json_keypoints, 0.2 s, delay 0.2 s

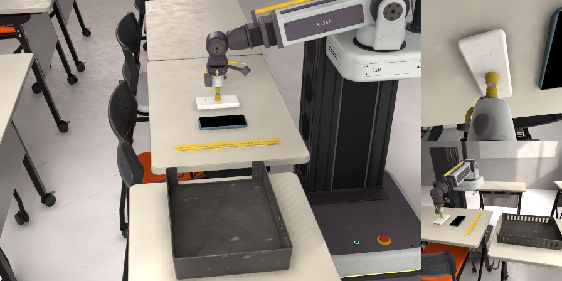R -1 -504 739, 0 0 -100, 100 0 0, 40. Camera 1732 -702 1627, -85 8 -51, 11 99 -2
{"arm": {"points": [-1.3, -503.5, 858.5, -31.1, -503.6, 738.5, 28.9, -503.5, 738.6]}}

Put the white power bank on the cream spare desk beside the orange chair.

{"arm": {"points": [-1.4, -503.7, 917.6, -31.2, -503.8, 797.6, 28.8, -503.7, 797.7]}}
